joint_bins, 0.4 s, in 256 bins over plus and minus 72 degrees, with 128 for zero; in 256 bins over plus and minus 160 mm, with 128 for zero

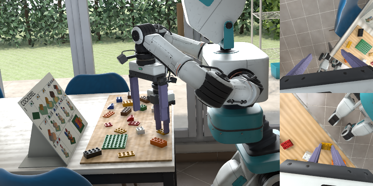R joints 113 24 -109 122 -77 71 -124, 329 -63 34, 0 0 -100, -59 80 0, 41. L joints 122 59 -87 105 -64 115 -90, 380 295 246, -1 0 -100, 62 -78 -1, 128. Torso joints 229. Base. Camera 387 1606 733, 1 -95 -30, -100 1 -7

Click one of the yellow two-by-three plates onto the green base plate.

130 124 129 104 138 134 126 61 128 128 128 128 128 128 128 255 128 128 128 128
